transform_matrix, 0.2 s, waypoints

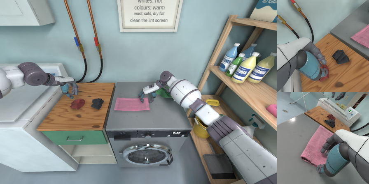R 786 -69 895, -1 11 -99, 0 99 11, 44, tips 21 26 153, 30 90 155, 6 90 154. L 691 430 1047, 1 0 -100, -99 17 -1, 14, tips 21 -41 153, 29 -76 155, 6 -76 155. Base. Head 0 40. Camera 160 0 1517, 76 0 -64, 0 -100 0
right matrix: -1.000 0.002 -0.006 0.786 0.001 0.994 0.106 -0.069 0.006 0.106 -0.994 0.895; gripper: 0.044; thumb: 0.021 0.026 0.153; index: 0.030 0.090 0.155; middle: 0.006 0.090 0.154
left matrix: -0.171 -0.985 0.006 0.691 -0.985 0.171 -0.003 0.430 0.002 -0.006 -1.000 1.047; gripper: 0.014; thumb: 0.021 -0.041 0.153; index: 0.029 -0.076 0.155; middle: 0.006 -0.076 0.155
base: 0.000 0.000 0.000
head: 0.000 0.700

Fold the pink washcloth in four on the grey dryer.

right matrix: -1.000 0.002 -0.007 0.785 0.001 0.994 0.106 -0.067 0.007 0.106 -0.994 0.885; index: 0.030 0.090 0.154
left matrix: -0.171 -0.985 0.005 0.692 -0.985 0.171 -0.003 0.430 0.002 -0.006 -1.000 1.047; index: 0.030 -0.076 0.154
